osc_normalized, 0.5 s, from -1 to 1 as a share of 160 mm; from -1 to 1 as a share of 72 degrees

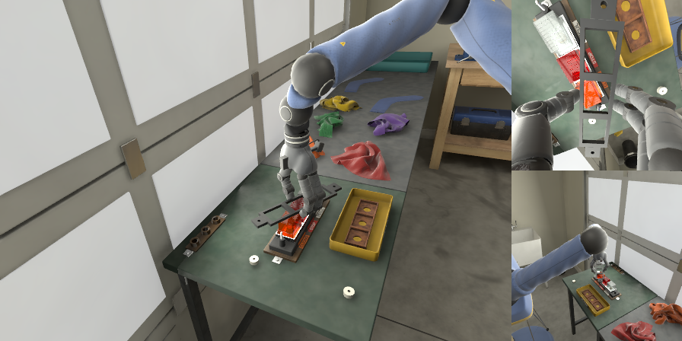R 713 -97 941, -1 0 -100, -92 40 1, 53, tips 0 -38 176, 15 37 178, -15 37 178. Base. Camera 373 521 1465, 52 -68 -51, -82 -57 -9

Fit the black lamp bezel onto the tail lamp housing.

[0.183, -0.338, -0.183, 0.004, -0.002, 0.373, 0.50, 0.000, 0.000, 0.000, 0.000, 0.000, 0.000, 0.000, 0.000, 0.000, 0.000, 0.000, 0.000]
